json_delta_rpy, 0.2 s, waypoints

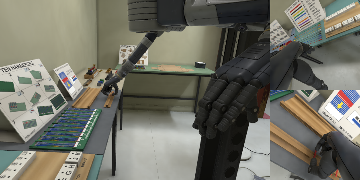R 316 -542 17, 0 0 -100, 95 -30 0, 12, tips 17 27 106, 18 65 108, 6 44 73, -10 41 64, -21 39 58. L 302 379 275, 0 0 -100, -100 0 0, 96, tips 15 12 123, 21 -106 124, 4 -106 125, -13 -107 122, -28 -104 102. Base. Camera 559 603 411, -33 -90 -28, -94 33 4

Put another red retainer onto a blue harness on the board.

{"right": {"position": {"x": 32.4, "y": 54.6, "z": 2.3}, "rotation": {"roll": 0.1, "pitch": 0.2, "yaw": 14.4}, "grip": 0.12, "thumb": {"thumb_x": -0.1, "thumb_y": 0.0, "thumb_z": 0.3}, "index": {"index_x": 0.0, "index_y": -0.5, "index_z": -0.8}, "middle": {"middle_x": 0.2, "middle_y": 0.1, "middle_z": 1.3}, "ring": {"ring_x": 0.0, "ring_y": -0.2, "ring_z": 0.1}, "little": {"little_x": 0.9, "little_y": -0.3, "little_z": 0.5}}, "left": {"position": {"x": 0.2, "y": 1.0, "z": -0.4}, "rotation": {"roll": -0.1, "pitch": 0.0, "yaw": 0.0}}, "base": {"forward": -0.3, "left": 0.3, "turn_left": 0.0}}
